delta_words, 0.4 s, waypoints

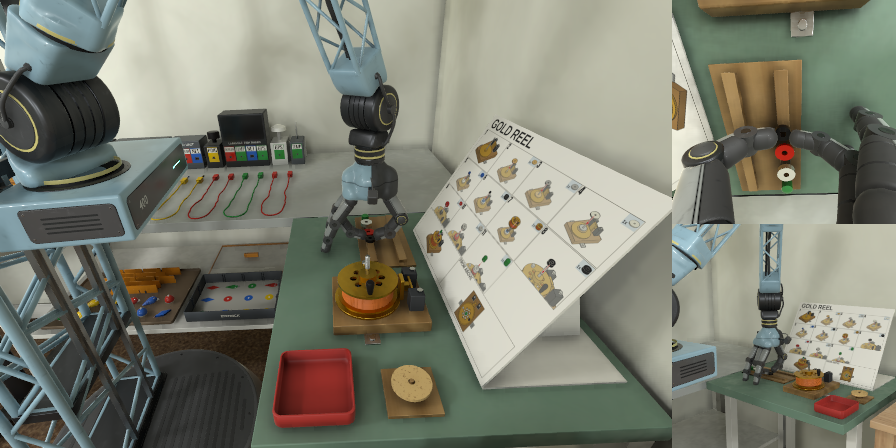R 59 397 671, 1 100 0, -100 1 8, 14, tips 0 -20 158, 30 95 177, 0 17 160, -30 94 176. Camera 420, -2 47 88, 100 4 0

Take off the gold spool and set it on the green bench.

R left 2 up 36 near 20 cw 9 open 20t500488501i500524485m500512500r500523487
